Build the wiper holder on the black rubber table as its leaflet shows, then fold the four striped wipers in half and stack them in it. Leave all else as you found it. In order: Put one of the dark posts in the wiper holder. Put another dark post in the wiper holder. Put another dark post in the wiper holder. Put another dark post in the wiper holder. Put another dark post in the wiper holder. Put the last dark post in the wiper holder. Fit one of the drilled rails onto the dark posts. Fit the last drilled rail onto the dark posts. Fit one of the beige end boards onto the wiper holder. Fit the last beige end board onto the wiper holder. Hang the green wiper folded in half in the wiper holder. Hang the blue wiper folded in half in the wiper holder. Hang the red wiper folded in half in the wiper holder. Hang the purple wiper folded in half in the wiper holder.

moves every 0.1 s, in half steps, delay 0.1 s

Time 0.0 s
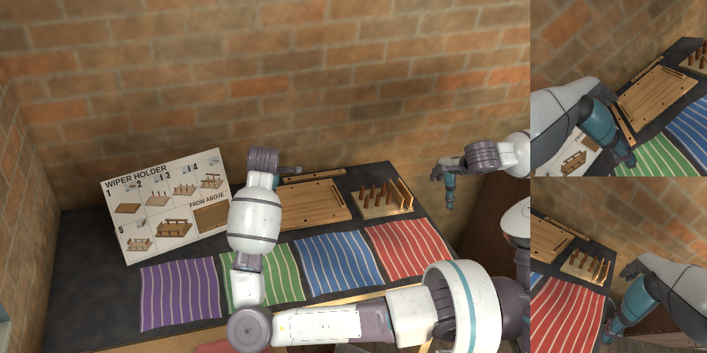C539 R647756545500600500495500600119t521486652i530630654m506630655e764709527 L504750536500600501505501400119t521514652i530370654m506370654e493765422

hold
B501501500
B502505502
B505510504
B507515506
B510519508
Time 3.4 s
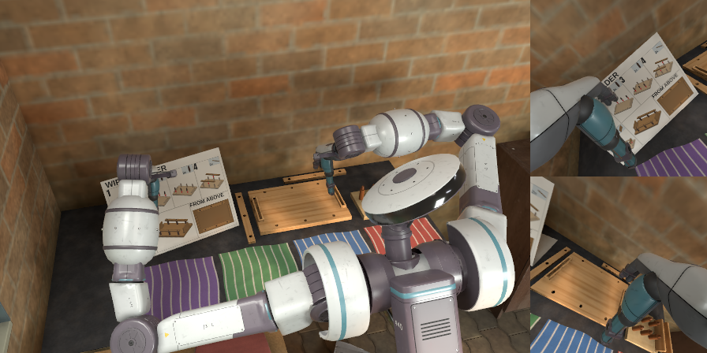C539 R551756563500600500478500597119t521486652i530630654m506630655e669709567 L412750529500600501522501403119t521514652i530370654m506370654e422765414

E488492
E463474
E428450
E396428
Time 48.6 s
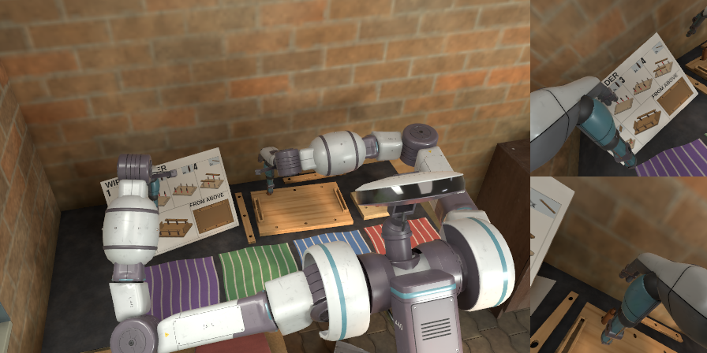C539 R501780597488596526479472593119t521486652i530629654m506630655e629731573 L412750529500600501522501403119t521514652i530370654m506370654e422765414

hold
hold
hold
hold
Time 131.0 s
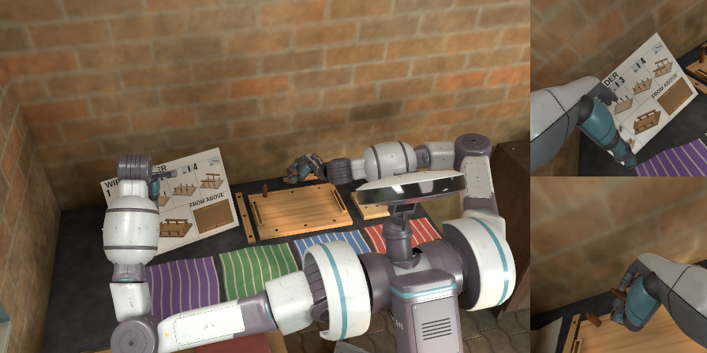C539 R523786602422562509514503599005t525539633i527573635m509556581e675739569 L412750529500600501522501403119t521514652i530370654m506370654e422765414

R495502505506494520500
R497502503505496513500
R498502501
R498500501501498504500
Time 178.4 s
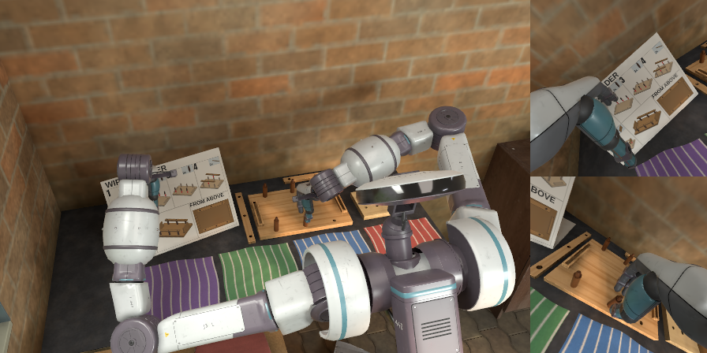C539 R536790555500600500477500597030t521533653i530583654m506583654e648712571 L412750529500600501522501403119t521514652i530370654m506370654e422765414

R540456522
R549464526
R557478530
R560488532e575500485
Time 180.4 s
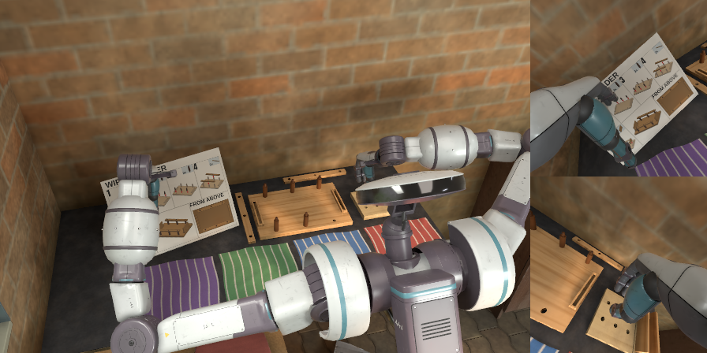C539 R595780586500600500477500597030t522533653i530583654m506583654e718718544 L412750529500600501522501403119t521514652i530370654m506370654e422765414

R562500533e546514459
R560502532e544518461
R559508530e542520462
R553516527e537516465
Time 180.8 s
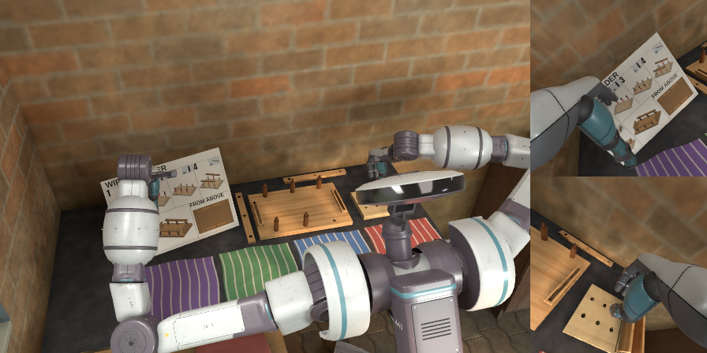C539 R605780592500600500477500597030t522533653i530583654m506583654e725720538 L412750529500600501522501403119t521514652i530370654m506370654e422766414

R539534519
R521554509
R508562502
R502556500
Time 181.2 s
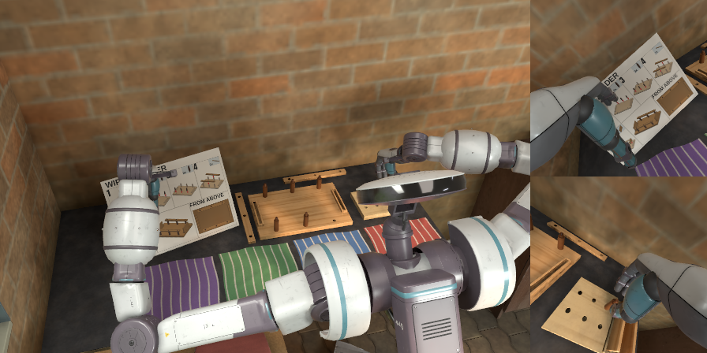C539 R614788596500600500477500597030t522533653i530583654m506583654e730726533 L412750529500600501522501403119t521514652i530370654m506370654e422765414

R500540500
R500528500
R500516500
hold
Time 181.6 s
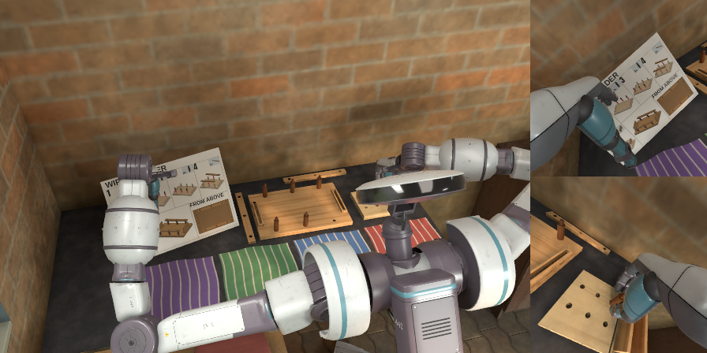C539 R614795596501600500477500597030t522533653i530583654m506583654e730728534 L412750529500600501522501403119t521514652i530370654m506370654e422765414

hold
hold
Rt500505500i500498500m500497500
Rt500506500i500496500m500495500
Rt500506500m500495500
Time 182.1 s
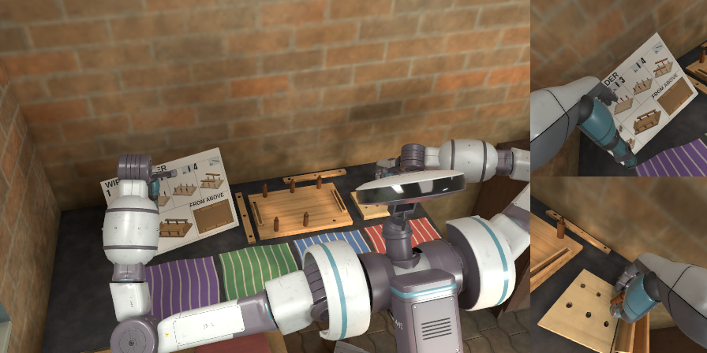C539 R614796596501600500477500597027t522535653i530582654m506582655e730729534 L412750529500600501522501403119t521514652i530370654m506370654e422765414

Rt500505500i500496500m500495500
Rt500504500i500496500m500495500
Rt500504500m500495500
Rt500504500i500496500m500495500
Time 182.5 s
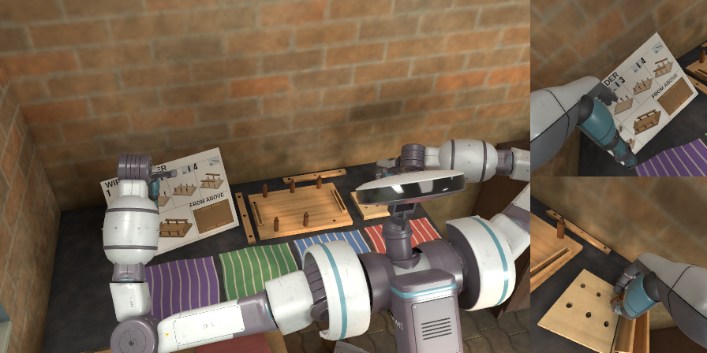C539 R614796596500600500477500597015t522541653i530577654m506575655e730729534 L412750529500600501522501403119t521514652i530370654m506370654e422765414

Rt500505500i500496500m500495500
Rt499500500m500500499
Ri500496500
Ri500496500m500501499
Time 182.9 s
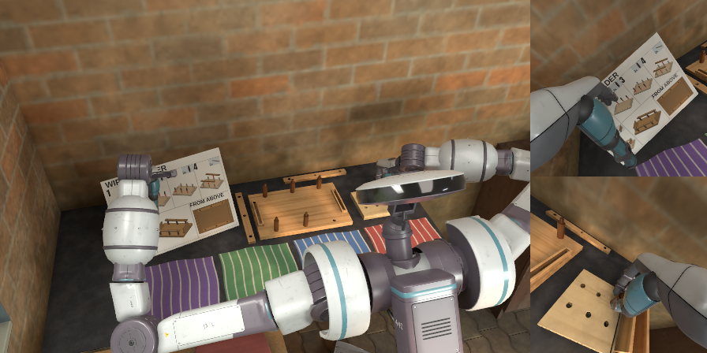C539 R614796596500600500477500597010t522542654i530573654m506573655e730729534 L412750529500600501522501403119t521514652i530370654m506370654e422765414

Rt500506499i500499500m500497500
Rt501511498i500499499m500496500
Rt502512497i500498498m500495499
Rt501510497i500496498m500495498
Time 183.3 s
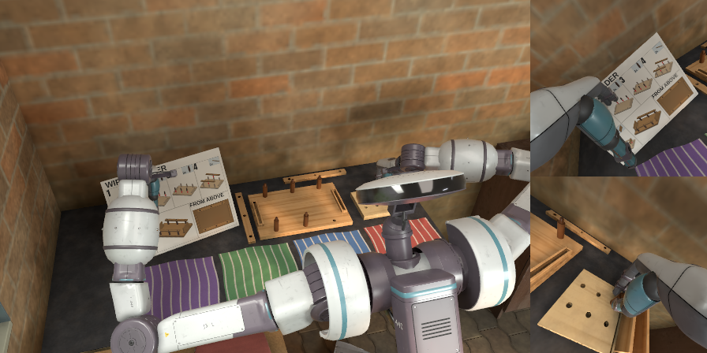C539 R614796596501600500477500597008t522545654i530572654m506574655e730729534 L412750529500600501522501403119t521514652i530370654m506370654e422765414

Ri499495499m500494498
Ri499495499
hold
hold
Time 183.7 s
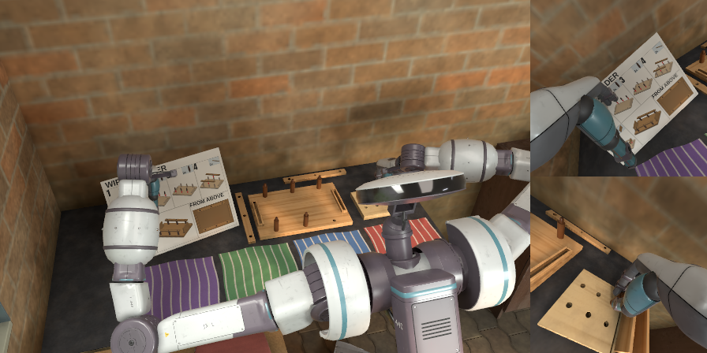C539 R614796596501600500477500597007t522545653i530572654m505573655e730729534 L412750529500600501522501403119t521514652i530370654m506370654e422765414

R500490500e500490500
R500478498e502488499
R497464497500502502500e501484496
R491458494e496480501
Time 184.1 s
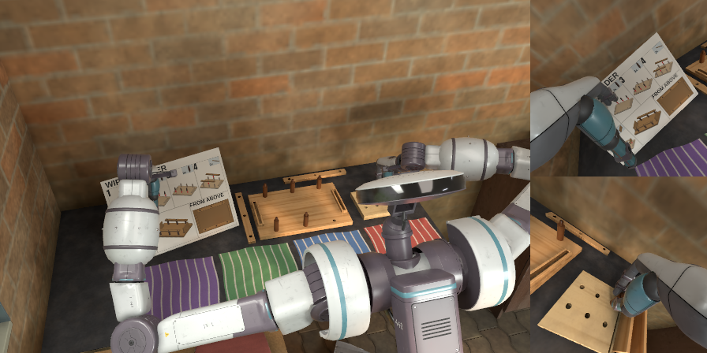C539 R614793596500600500477500597007t522545653i530572654m505573655e730727533 L412750529500600501522501403119t521514652i530370654m506370654e422765414

R473460485
R454468477
R443478470
R440480468
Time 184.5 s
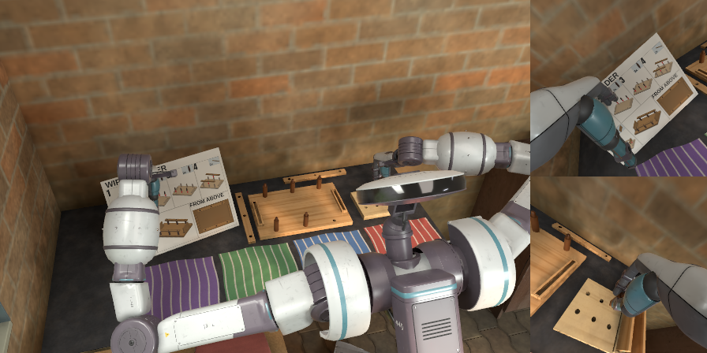C539 R608786593499600500478500598007t522545653i530572654m505573655e728724536 L412750529500600501522501403119t521514652i530370654m506370654e422765414

R441486464e454478539
R441490462e452476538
R442496458t500509497i500495498e450478538
R440498457t500510497i500494498m501494497
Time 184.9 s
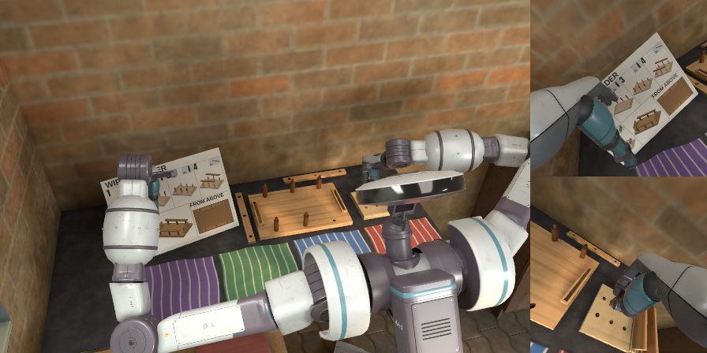C539 R596783585500600500478500598007t522545653i530572654m505573655e719720543 L412750529500600501522500403119t521514652i530370654m506370654e422765414

R442500458
R442500456t500509497i500495498
R442500456i500496499m500495498e440486537
R442502456e434480536
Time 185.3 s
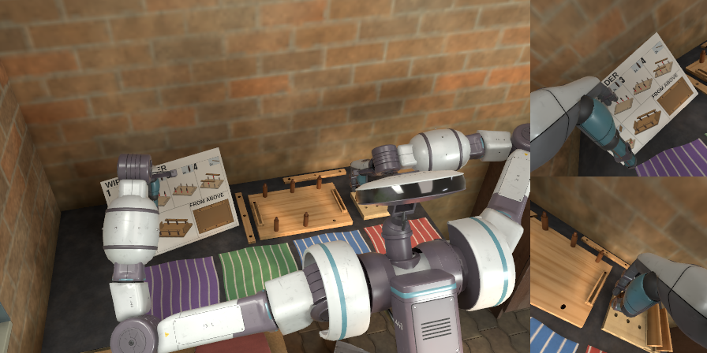C539 R584783576500600500478500598007t522545653i530571654m506572655e708717551 L412750529500600500522500403119t521514652i530370654m506370654e422765414

R444506458t500510497
R444508456t500511497i499495498m501494498
R444512456
R446514459e425496532
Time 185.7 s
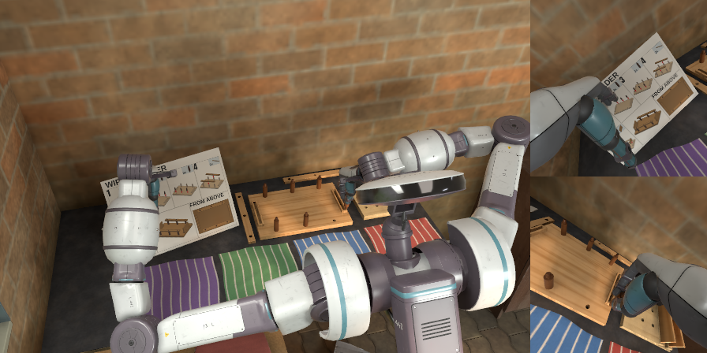C539 R572784568500600500478500598007t522545653i530571654m505573655e695714559 L412750529500600501522500403119t521514652i530370654m506370654e422765414

R454518467t500512496i500494498e434500526
R465522475e452500520
R478528487m500493497
R489522495t500511497
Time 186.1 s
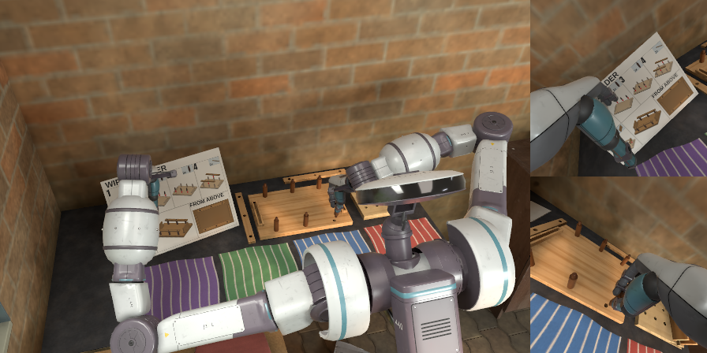C539 R564789561500600500478500598006t522545653i530571654m506573655e682714564 L412750529500600501522500403119t521514652i530370654m506370654e422765414

R496514499
Rt499509497i500495498m501494497
R500500500t499508498i500497499
hold
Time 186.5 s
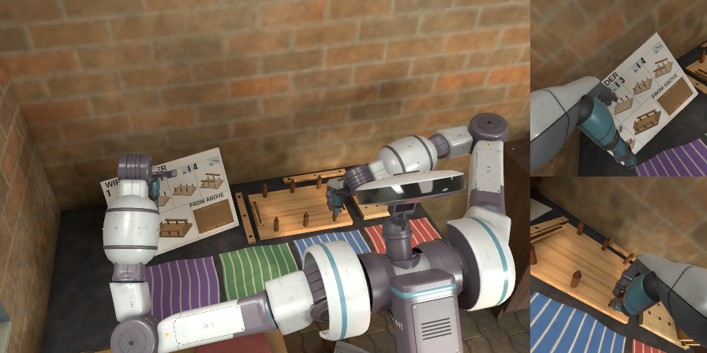C539 R563791561500600500478500598006t522545653i530571654m505572655e679716566 L412750529500600501522501403119t521514652i530370654m506370654e422765414

Rm501495498
R501500502
R503502505
R503504505
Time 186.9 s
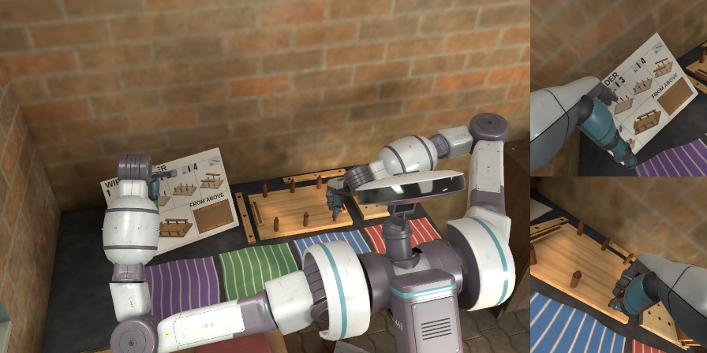C539 R563791561500600500478500598007t522545654i530571654m506573655e680716565 L412750529500600501522501403119t521514652i530370654m506370654e422765414

R501506504t500509497i499496499m500494497
R500508502
R498510500t500510497
R500510498
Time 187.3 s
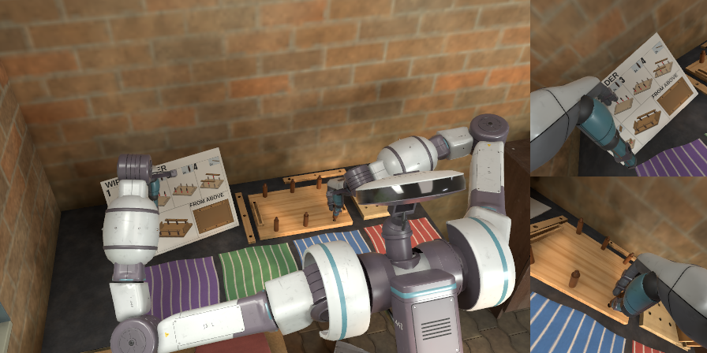C539 R563792562499600500478500598006t522545653i530571654m505572655e680717566 L412750529500600501522501403119t521514652i530370654m506370654e422765414

R500500500t500511497
Ri500495498m501494498
hold
hold
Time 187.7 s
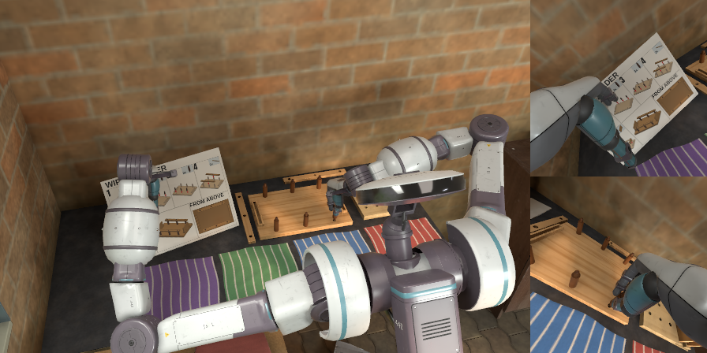C539 R563792562500600500478500598006t522545653i530571654m506573655e680717566 L412750529500600501522501403119t521514652i530370654m506370654e422765414

hold
hold
hold
R500498500
R500498498
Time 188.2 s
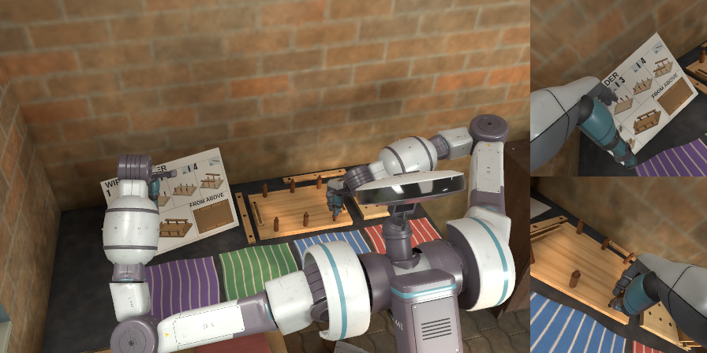C539 R563792562500600500478500598006t522545653i530571654m506573655e680717566 L412750529500600501522501403119t521514652i530370654m506370654e422765414

R499498496
R499500494
R499502496
R499506498
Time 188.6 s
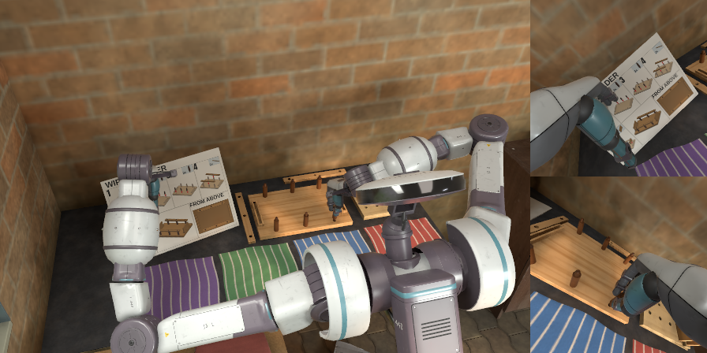C539 R563792561500600500478500598006t522545653i530571654m506573655e680717566 L412750529500600501522501403119t521514652i530370654m506370654e422765414

R500510500
R500510500
R500510500
R500510500
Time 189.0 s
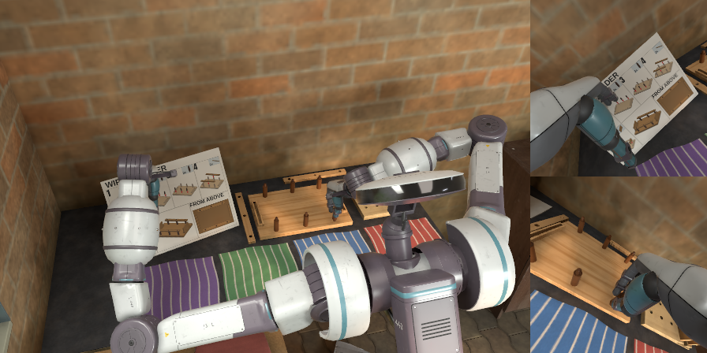C539 R563794561500600500478500598006t522545653i530571654m506573655e679718566 L412750529500600501522501403119t521514652i530370654m506370654e422765414

R500510500
R500510500
R500508500
R500508500
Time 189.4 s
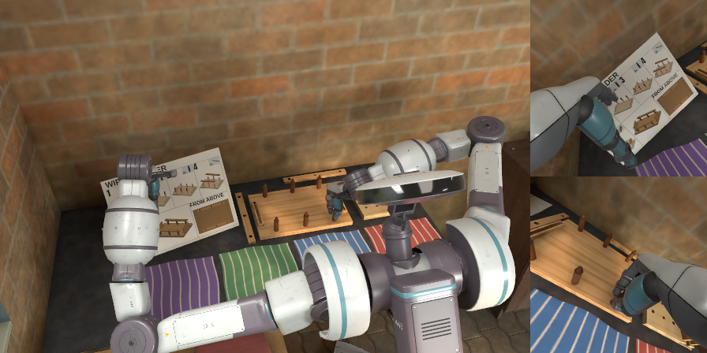C539 R563796561500600500478500598006t522545653i530571654m506573655e679720566 L412750529500600501522501403119t521514652i530370654m506370654e422765414

R500508500
R500500500
hold
hold
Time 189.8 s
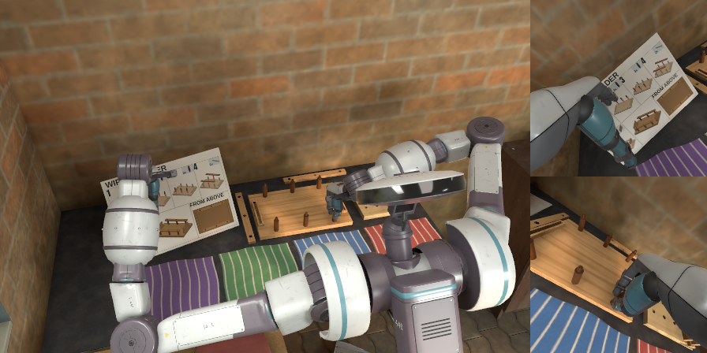C539 R563796561500600500478500598006t522545653i530571654m506573655e679720566 L412750529500600501522501403119t521514652i530370654m506370654e422765414

hold
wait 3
Rt500505499i500498500m500497499
Rt500499500i500501500m500501500
hold
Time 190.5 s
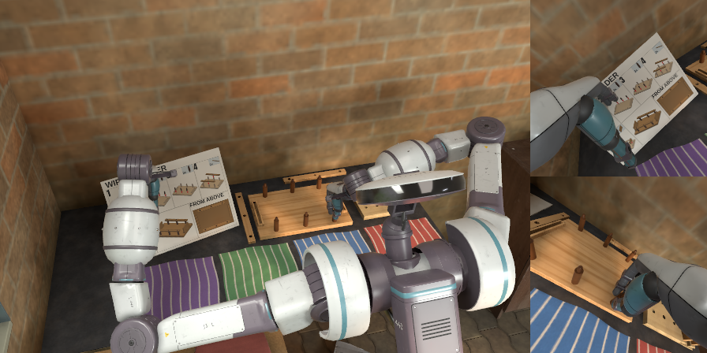C539 R563796561500600500478500598007t522544654i530571654m506573655e679720566 L412750529500600501522501403119t521514652i530370654m506370654e422765414

Rt500499500m500501500
Ri500501500m500501500
Rt500498500i500502500m500502500
Rt500497500i500504500m500504500
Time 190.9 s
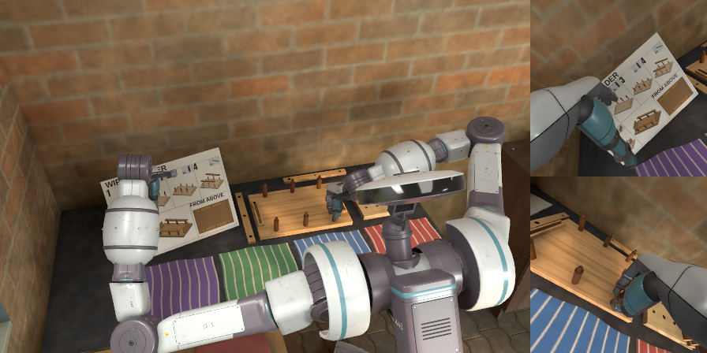C539 R563796561500600500478500598011t522543654i530573654m506575655e679720566 L412750529500600501522501403119t521514652i530370654m506370654e422765414

Rt500497500
Rm500501499
hold
Ri500500501
Rm500499500
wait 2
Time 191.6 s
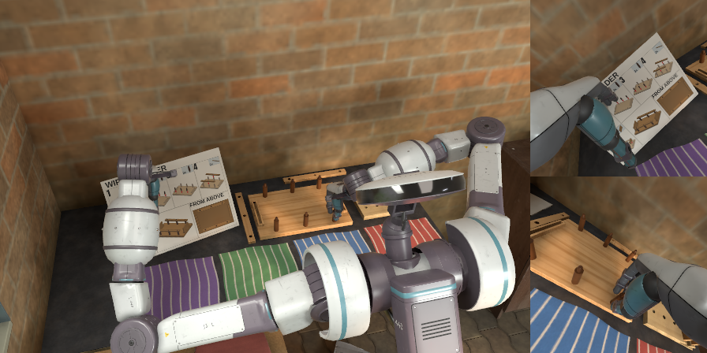C539 R563796561500600500478500598016t522540654i530576655m506577654e679720566 L412750529500600501522501403119t521514652i530370654m506370654e422765414

R500490500
R500480500
R500464500
R502454500500498500500
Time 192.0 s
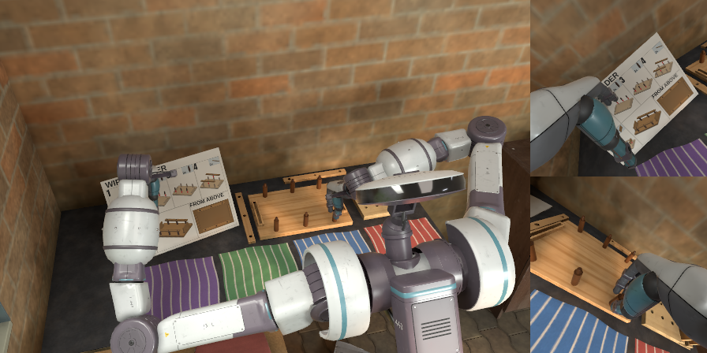C539 R563793561500600500478500598016t522540654i530576655m506576654e679719566 L412750529500600501522501403119t521514652i530370654m506370654e422765414

R507446506e513468487
R515450516e524470483
R526458531e538478478
R538474542500500498500e552494477
